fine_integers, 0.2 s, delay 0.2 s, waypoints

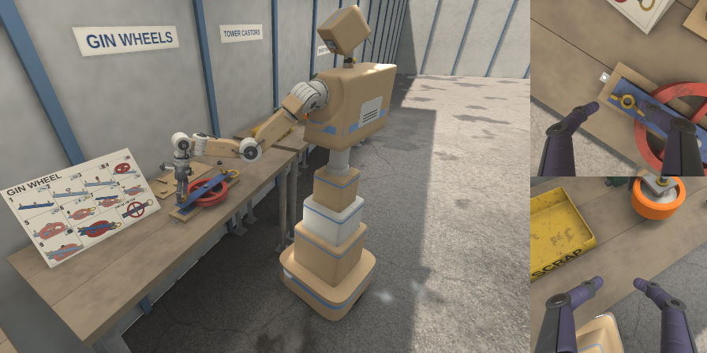R 458 -369 138, 51 -18 -84, -34 -94 0, 43, tips 0 -31 146, 0 29 146. L 281 742 89, 2 19 -98, 75 -65 -11, 56, tips 0 36 146, 0 -37 146. Base. Camera -590 1064 678, 64 -58 -51, -69 -72 -4
45838,-36909,13810,28801,-5053,8461,4340,0,-3060,14595,0,2940,14636,28097,74172,8937,-27080,-12184,-1477,5615,0,3612,14570,0,-3662,14642,0,0,0

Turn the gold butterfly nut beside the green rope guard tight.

45790,-36852,13860,28758,-5111,8543,4359,0,-3009,14553,0,2887,14650,24213,75984,8889,-27202,-12064,-1364,5912,0,3907,14574,0,-3723,14708,7,-4,-5
